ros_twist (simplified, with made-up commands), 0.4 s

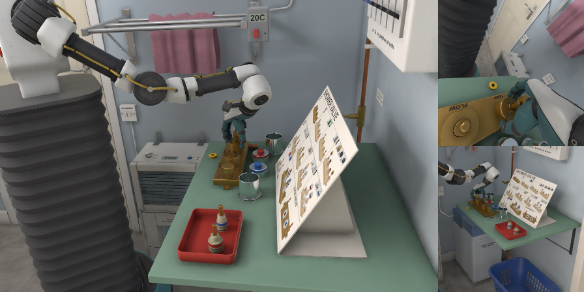R 518 -286 61, 0 0 -100, -17 99 0, 53, tips 15 12 125, 24 81 125, 7 81 125, -10 40 66, -21 39 59. Base. Camera 10 -1321 592, 36 83 -43, 90 -42 -7

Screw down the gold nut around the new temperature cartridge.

twist: {linear: {x: -0.001, y: 0.001, z: 0.000}, angular: {x: 0.00, y: 0.00, z: -0.11}}
gripper: {position: 0.032}
thumb: {thumb_x: 0.000, thumb_y: 0.012, thumb_z: -0.001}
index: {index_x: 0.001, index_y: -0.005, index_z: 0.000}
middle: {middle_x: 0.000, middle_y: -0.006, middle_z: 0.000}
ring: {ring_x: 0.000, ring_y: 0.000, ring_z: 0.000}
little: {little_x: 0.000, little_y: 0.000, little_z: 0.000}
cmd_vel: {linear: {x: 0.000, y: 0.000}, angular: {z: 0.000}}
